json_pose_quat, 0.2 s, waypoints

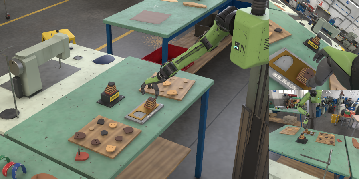R 335 -476 97, 4 -4 -100, 54 -84 6, 68, tips 15 5 124, 24 88 125, 6 89 126, -10 40 62. Base. Camera 1281 1313 1283, -37 -79 -49, -90 43 -1
{"arm": {"position": [0.335, -0.476, 0.097], "rotation": [0.026, 0.959, 0.283, 0.014], "gripper": 0.068, "thumb": [0.015, 0.005, 0.124], "index": [0.024, 0.088, 0.125], "middle": [0.006, 0.089, 0.126], "ring": [-0.010, 0.040, 0.062]}, "base": [0.000, 0.000, 0.000]}

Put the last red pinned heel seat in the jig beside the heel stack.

{"arm": {"position": [0.355, -0.491, 0.115], "rotation": [0.050, 0.921, 0.385, 0.046], "gripper": 0.076, "thumb": [0.015, 0.001, 0.124], "index": [0.024, 0.092, 0.125], "middle": [0.007, 0.092, 0.125], "ring": [-0.010, 0.040, 0.066]}}
